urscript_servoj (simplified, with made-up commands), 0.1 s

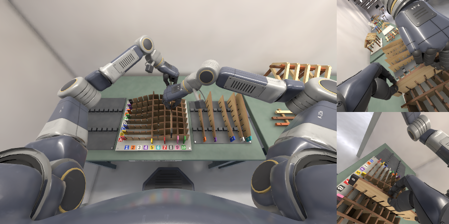R joints 38 87 -91 103 99 -53 -30, 424 -15 215, 10 2 -99, 2 100 2, 1, tips 15 39 124, 24 54 125, 7 55 125, -10 43 56, -22 41 51. L joints 14 79 -72 56 102 -76 -53, 559 -16 216, -4 -2 -100, 0 100 -2, 0, tips 16 -39 124, 18 -54 126, 6 -45 63, -10 -41 57, -22 -41 51. Torso joints 673. Base. Head 0 57. Camera 105 -1 664, 54 0 -84, 0 -100 0
right: servoj([0.6708, 1.5101, -1.5797, 1.8039, 1.7243, -0.9329, -0.5212])
right: rq_move(253)
right: set_thumb([0.015, 0.039, 0.124])
right: set_index([0.024, 0.054, 0.125])
right: set_middle([0.007, 0.055, 0.125])
right: set_ring([-0.010, 0.043, 0.056])
right: set_little([-0.022, 0.041, 0.051])
left: servoj([0.2497, 1.3716, -1.2522, 0.9748, 1.7732, -1.3287, -0.9207])
left: rq_move(255)
left: set_thumb([0.016, -0.039, 0.124])
left: set_index([0.018, -0.054, 0.126])
left: set_middle([0.006, -0.045, 0.063])
left: set_ring([-0.010, -0.041, 0.057])
left: set_little([-0.022, -0.041, 0.051])
set_torso([0.673])
set_base([0.000, 0.000, 0.0000])
set_head([0.0014, 0.9997])

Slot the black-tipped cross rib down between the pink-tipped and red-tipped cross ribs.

right: servoj([0.6662, 1.4756, -1.6145, 1.7936, 1.6843, -0.9125, -0.5297])
right: rq_move(255)
right: set_thumb([0.018, 0.058, 0.117])
right: set_index([0.021, 0.043, 0.121])
right: set_middle([0.006, 0.045, 0.119])
right: set_ring([-0.011, 0.042, 0.056])
right: set_little([-0.021, 0.040, 0.052])
left: servoj([0.2492, 1.3362, -1.2574, 0.9691, 1.7539, -1.3062, -0.9445])
left: set_thumb([0.018, -0.058, 0.116])
left: set_index([0.020, -0.033, 0.117])
left: set_ring([-0.010, -0.043, 0.056])
left: set_little([-0.021, -0.041, 0.051])
set_base([0.000, 0.000, -0.0003])
